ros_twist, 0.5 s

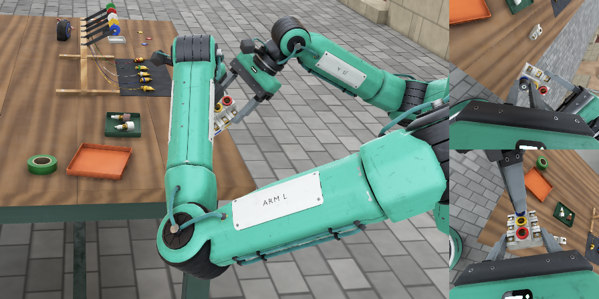R 677 13 153, 41 41 -81, 90 -3 44, 70. L 673 85 166, 33 -56 -76, 3 -80 60, 22. Camera -167 980 657, 59 -68 -43, -72 -68 9

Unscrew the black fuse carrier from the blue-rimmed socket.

right_twist: {linear: {x: 0.000, y: 0.000, z: 0.000}, angular: {x: 0.00, y: 0.00, z: 0.00}}
right_gripper: {position: 0.058}
left_twist: {linear: {x: -0.002, y: 0.001, z: 0.004}, angular: {x: -0.71, y: 1.16, z: 1.58}}
left_gripper: {position: 0.013}
